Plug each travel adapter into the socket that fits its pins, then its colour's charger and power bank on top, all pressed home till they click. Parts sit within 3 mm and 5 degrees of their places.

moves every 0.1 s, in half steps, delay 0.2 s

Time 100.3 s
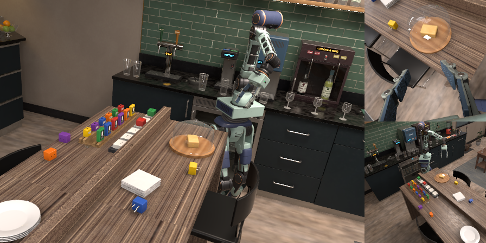C523 R606649686451582470448500585074e631566793

B533532499
B530529500
B527526500
B522522500
B518518499
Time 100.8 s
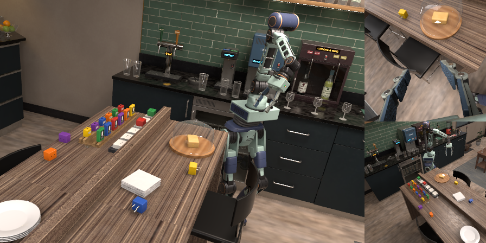C523 R631649677451582470448500585074e660566783

B513513500
B508508500
B504503500
hold
hold
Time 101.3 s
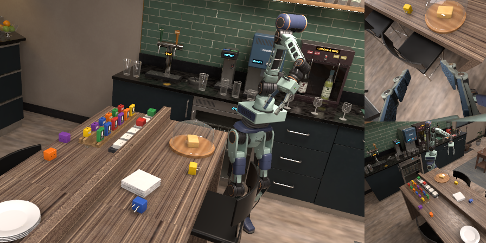C523 R640649674451582470448500585074e668566780

hold
hold
hold
hold
B504501495
B512502484
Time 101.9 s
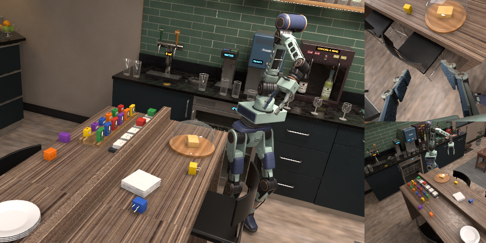C523 R639648674451582470448500585074e668566780

B523504471
B532505460
B540506450
B547507440
B553507432
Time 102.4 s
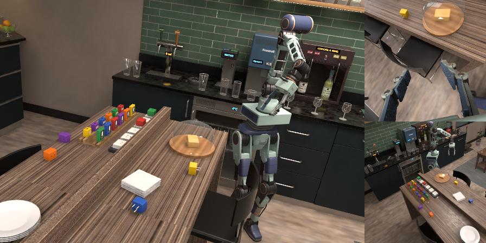C523 R633648668448582475456500590074e671566772

B557507428
B559507425
B559507424
B558507425
B556507428
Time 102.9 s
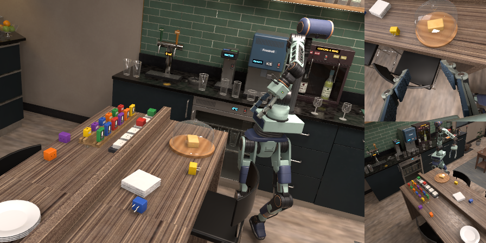C523 R614648654443582489482500598074e678566746

B552507433
B547507440
B541506448
B533505458
B523504470
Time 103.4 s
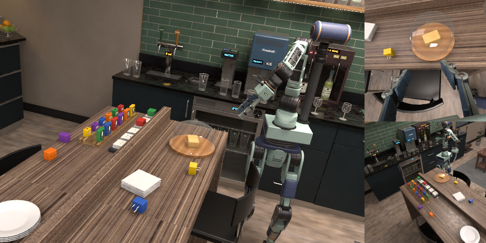C523 R590649646443582505509500600074e676566714

B514502481
hold
hold
hold
hold
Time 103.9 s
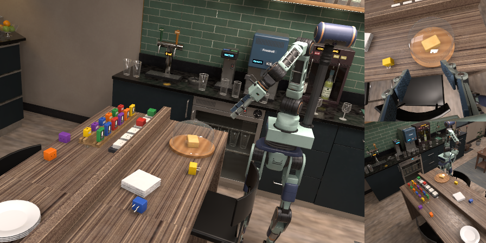C523 R584649645443582509516500599074e675566707

hold
hold
R498500498
R493498491
R483496478
R466500460
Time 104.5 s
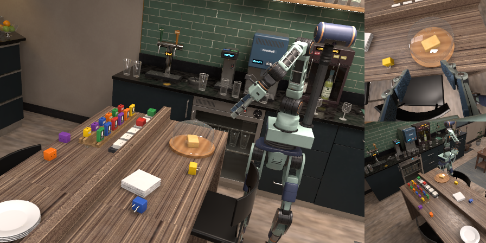C523 R584648645443582509515500599074e675566708

R452506446
R441516433
R436524428
R436534428
R436538428
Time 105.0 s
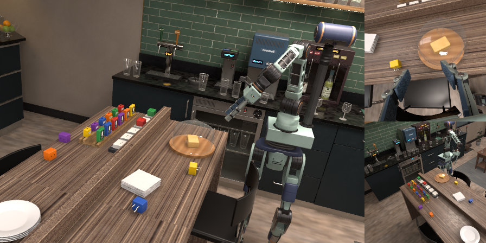C523 R574650633443582509516500599074e666571695

R438544430498498500500
R440550431
R443554435
R445560437
R448568442498498502500
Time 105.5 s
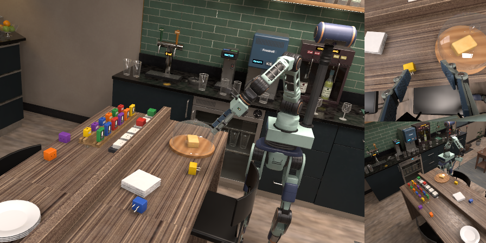C523 R558661614444582509516499599074e650585675

R453574448
R464574460
R476572469
R485556480
R490536489
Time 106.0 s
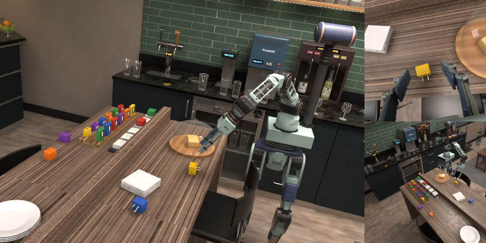C523 R544682598444582509515499599074e637609659

R496516499
R500504500
hold
R500500500
R498502500
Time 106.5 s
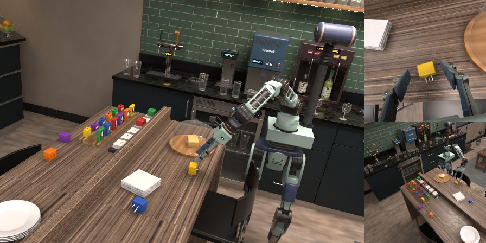C523 R543689596443582508515500599074e636612658

R494512501500498500500
R492522501e486510502
R490538501
R492548499500498500500
R496550499
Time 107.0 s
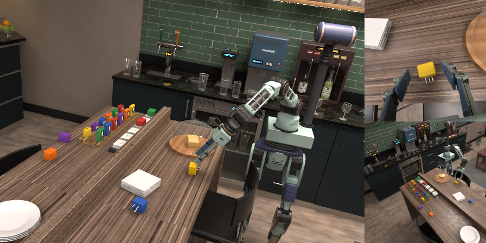C523 R542691597443582508514500599074e635613658

R498546500
R500534500
R500520498
R500508498
hold
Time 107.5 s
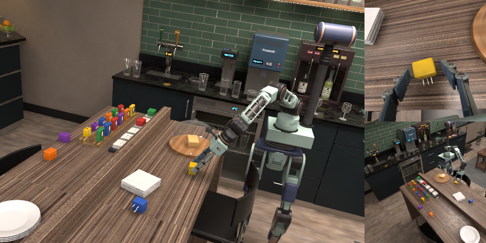C523 R541704596443582507513500599074e633618656

hold
R500500500500500500460
R500500500500500500460
R500500500500500500460
R502500500500500500460
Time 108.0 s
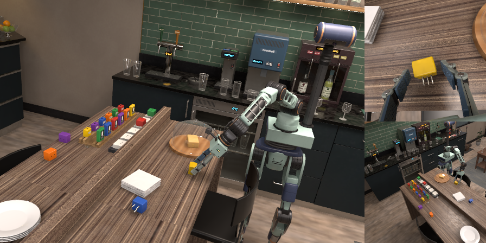C523 R540705596443582507513500599065e633618656

R502500500500500500460
R500500500500500500490
R500500500500500500490
R500500500500500500490
hold
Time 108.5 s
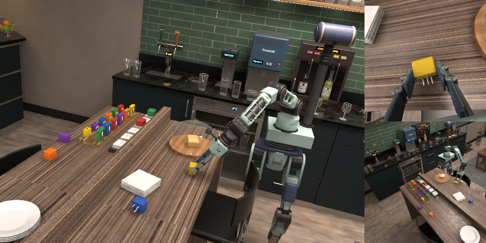C523 R541705596443582507513500599047e633618656

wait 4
R500492500
R500482500502498500500
R506466501506492497500
R512454502509486493500
R525446507518476487500
R538444509524466483500
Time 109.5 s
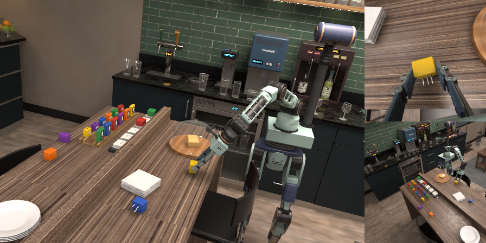C523 R542699596444583507509497600047e634615658

R552448509528460480500
R562456512529456478500
R568464513529454476500
R572468512527452476500
R577470514525450476500
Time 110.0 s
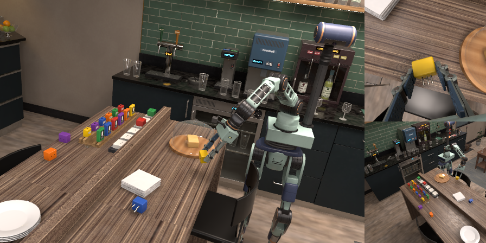C523 R554686599456589510471476593047e636605664

R579474514525450474500
R581476513523450475500
R579478514521450475500e503476524
R581478515519450473500
R581480515517450474500
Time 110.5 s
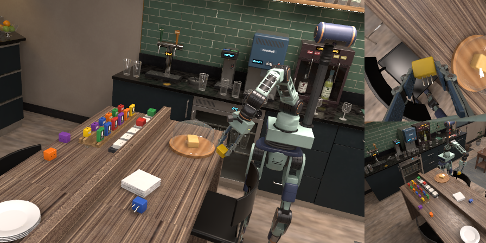C523 R573679602470594513431469565047e639597669

R583482515515448474500
R583482515513448474500
R582482513510448472500
R582484513510448472500
R585486515508446471500
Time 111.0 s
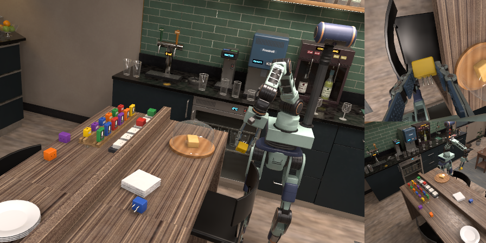C523 R596673606486598516403483519047e641590675

R583486515504448471500
R581486515502448471500
R582486513500448472500e497490521
R582488513500448472500
R583490515498446472500
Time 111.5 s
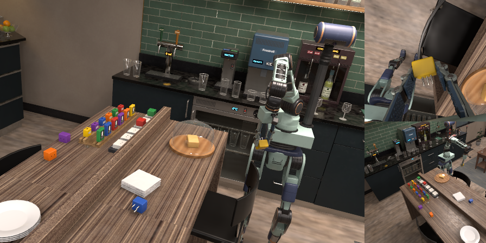C523 R618668610503598518405509469047e643586681

R581490513496448470500
R581490513494450471500
R579490514492450471500
R579492514490450471500
R579492514488450469500
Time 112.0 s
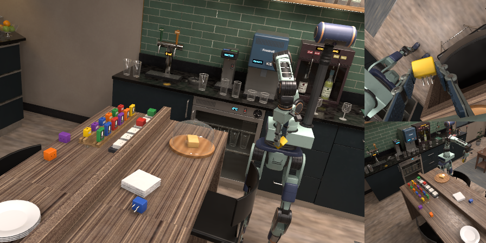C523 R641665614520596521437528428047e643583686

R576494512486450470500e484504514
R574496512484450470500e480508513
R572498512482452470500e479510511
R568498513480454470500e477510509
R564500512480454468500
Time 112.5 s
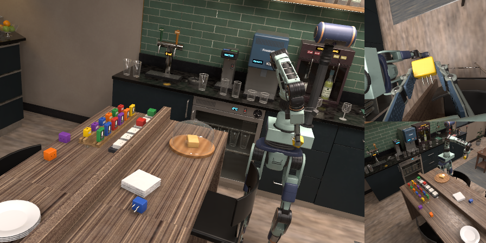C523 R663663618535591522487528405047e640583689

R554504509480456470500
R541506505480464474500
R529506504485474482500
R515504504490484489500
R506504501495492495500
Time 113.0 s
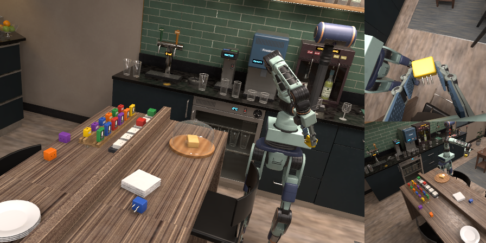C523 R679664621551583523534505406047e632588690

hold
R500500500
R500498500500500500500
hold
B497500504
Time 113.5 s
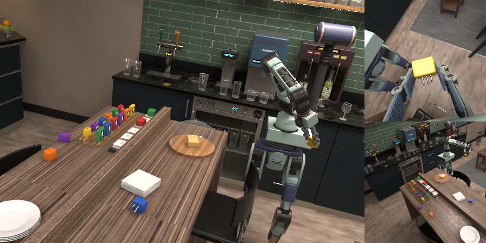C523 R681664621553582523539501408047e631589690

B492499512
R500500502 B486498521
B481497528
B476496536
B472495544
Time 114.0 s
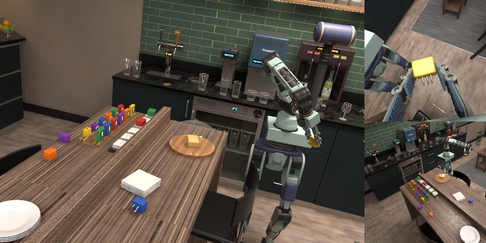C523 R685664624552582525542501409047e632589692

B467495552
B463494557
B459493562
B456492567
B454491572
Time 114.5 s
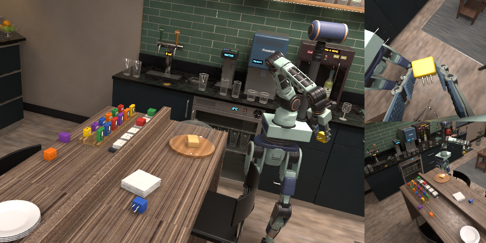C523 R706665645546582535560501420047e642589702

B451490576
B449490579
B448490581
B447490582
B447490581
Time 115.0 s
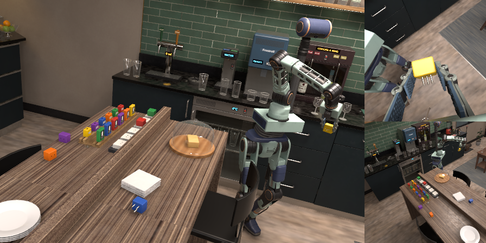C523 R728664681534582546580501440047e651589718

B448490581
B449490579
B451490576
B453491574
B456492569
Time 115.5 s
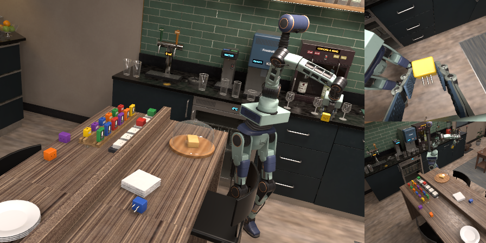C523 R740664725518582554594501467047e655589737

B458492565
B461493560
B466494553
B470495546
B475496539
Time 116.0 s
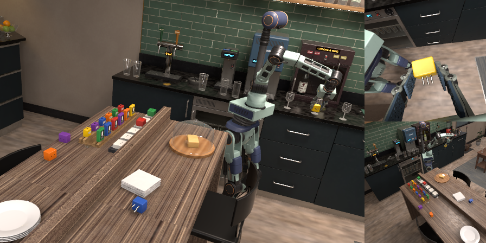C523 R739664759505582557599501489047e655589749

B480497531
B485498523
B490499515
hold
B496499500
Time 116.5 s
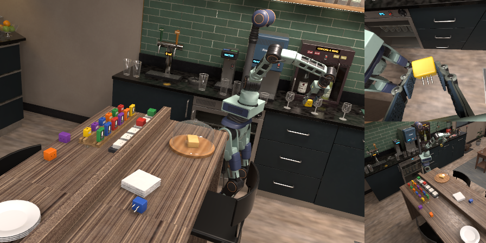C523 R735664779498582557600501503047e653589758

B491496497
B482493496
B474489495
B466486493
B459483491
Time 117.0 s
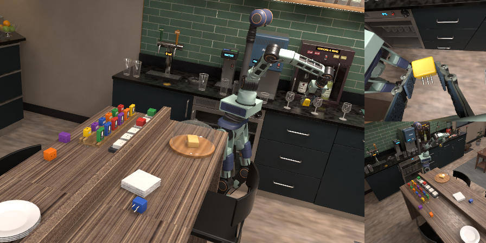C523 R731665781497582558600501504047e648589759

B453481489
B448479488
B444477487
B440475486
B438474486
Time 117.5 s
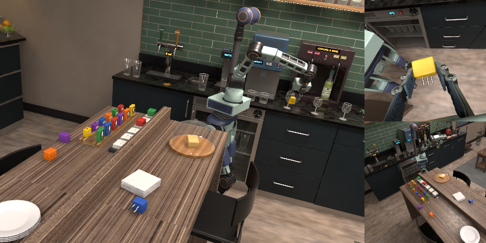C523 R705665783499582558600501500047e621589764

B437474486
B436475486
B436475485
B439475486
B441476487
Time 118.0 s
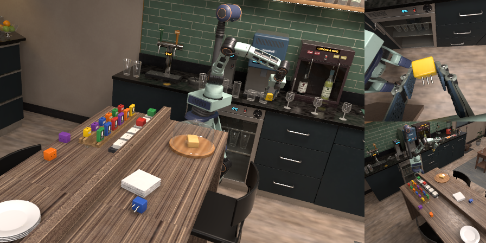C523 R666665788502582558600501495047e582589774

B446478488
B450479488
B455481489
B461484491
B468487493
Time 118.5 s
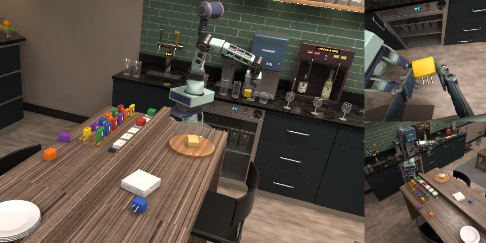C523 R628664795506582557599501489047e541589786

B475490494
B483493496
B492496498
hold
hold
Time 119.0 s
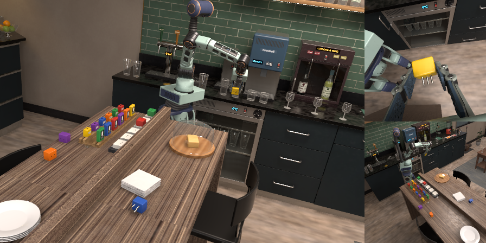C523 R613664799507582557599500487047e528589791

hold
hold
hold
B499498497
B498494488
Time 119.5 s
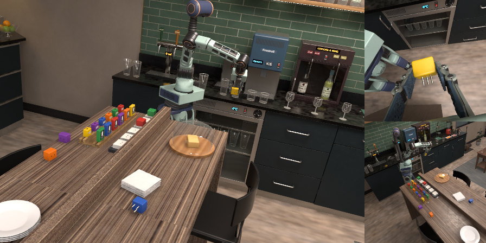C523 R613664799507582557599501487047e528589791

B495488475
B491481462
B488475451
B487472443
B486469437
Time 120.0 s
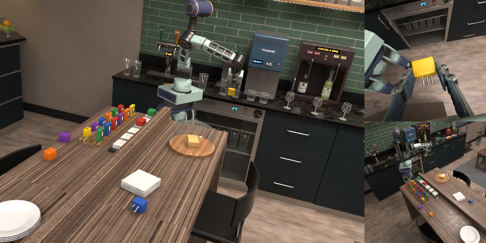C523 R604665791511582556598501480047e518589789

B484467433
B484467432
B484468433
B486470438
B488473446
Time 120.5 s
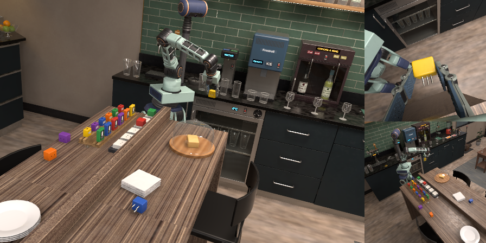C523 R563664766526582552589501455047e476589788

B490477454
B492483465
B495490478
B498496491
hold
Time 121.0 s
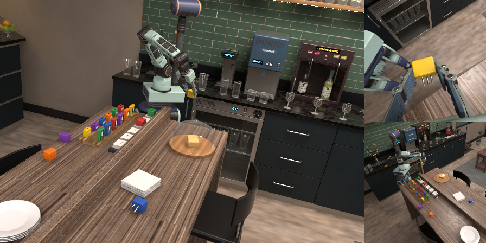C523 R533664757535582546580500440047e454589792

hold
hold
hold
R503498492
R509498479
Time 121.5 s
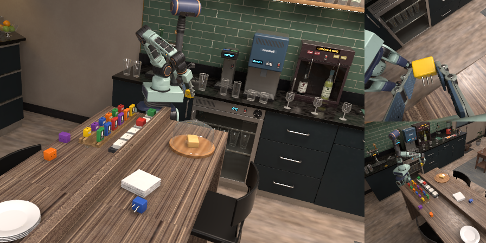C523 R532664756534582546579501439047e454589792

R517508459
R521522447
R522546440
R521566445
R518576455
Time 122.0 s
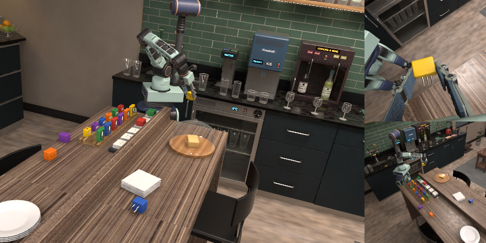C523 R536668747534582547580501439047e459597781

R512572468
R506556483
R503536490498500500500
R502518498498498500500
R500506500
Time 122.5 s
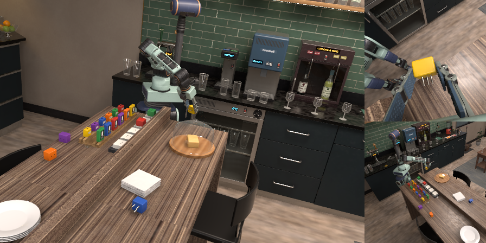C523 R539686738534582547580501439047e462607772

hold
hold
hold
B503496500
B507490500
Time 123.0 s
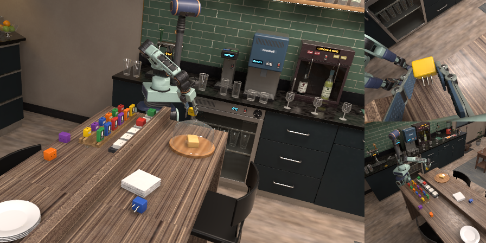C523 R539687738534582546580501440047e462607772

B508487500
B506490500
hold
hold
hold
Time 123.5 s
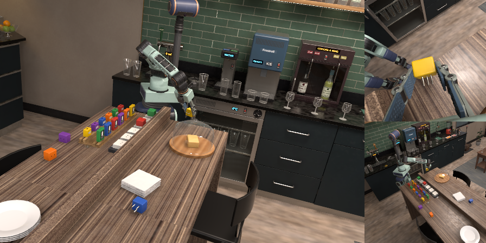C523 R535687734534582546580501440047e459607768

hold
hold
R503496494
R504494485
R508504473
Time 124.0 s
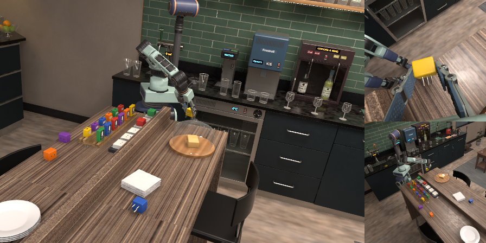C523 R536687734534582546580501440047e459607768

R512518466
R512538466
R510552472
R506546481
R503532492
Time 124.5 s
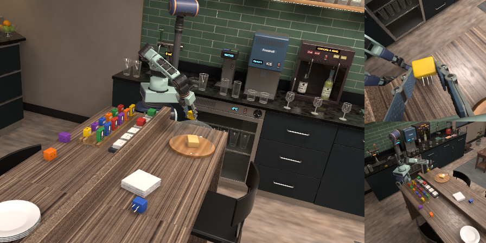C523 R538691727533582547580501440047e464613763

R500516498
hold
hold
hold
R502508500
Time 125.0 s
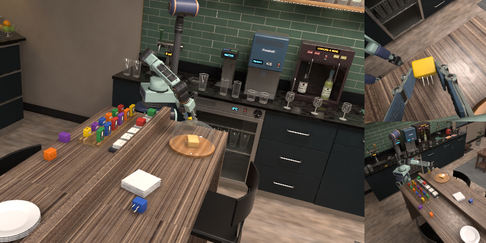C523 R539698724534582546580501440047e465618761

R502518500
R500526500
R500528500
R500520500
R500512500
R500508498
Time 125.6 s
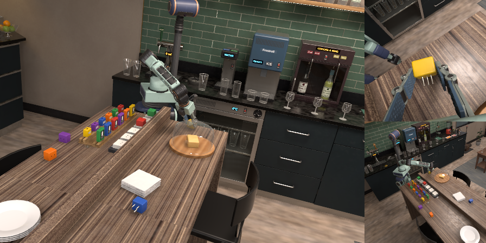C523 R539703724534582546580501440047e465620760

hold
hold
R500508500498500500527
hold
hold
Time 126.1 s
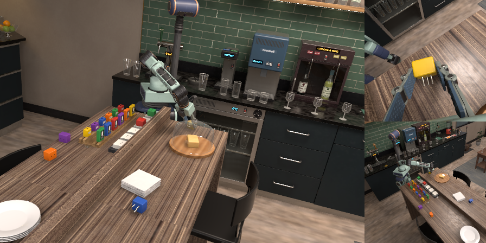C523 R539704724534581547580501440047e465621759

hold
hold
hold
hold
hold
